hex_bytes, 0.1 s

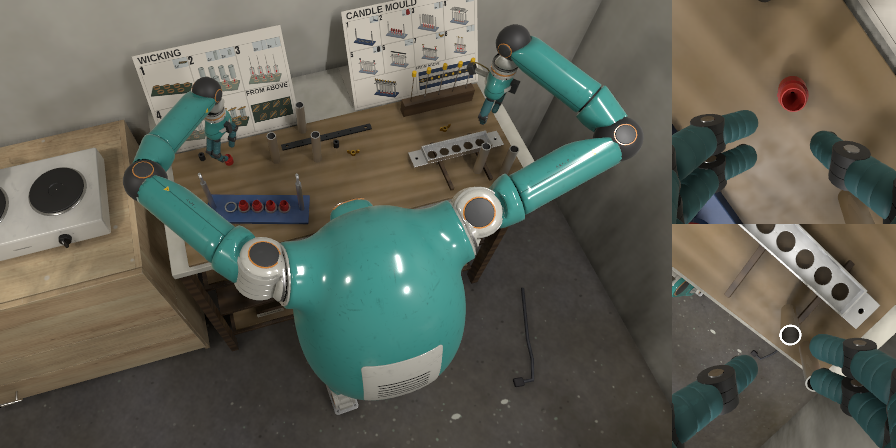R 366 1071 891, 0 100 1, 51 0 86, 31, tips 0 -25 145, 12 23 147, -12 23 147. L -335 1239 910, 1 100 -1, 48 1 88, 31, tips 0 25 146, 12 -23 147, -12 -24 147. Base. Camera 2193, -2 88 47, 100 2 0

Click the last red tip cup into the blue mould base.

800800800800800800C0780080080080080080080080080081C812826800800800BFD800800800800800800800800800800800800
